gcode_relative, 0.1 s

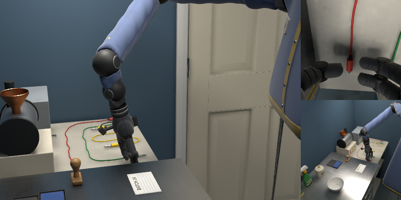R 582 -298 33, -20 -5 -98, 27 -96 -1, 25, tips 0 -24 159, 15 23 160, -15 23 160. Base. Camera 486 1128 710, 2 -95 -31, -100 -2 -1

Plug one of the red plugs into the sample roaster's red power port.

G91 G1 X-0.1 Y0.5 Z-6.6 A0.0 B0.0 C0.0 S24.6
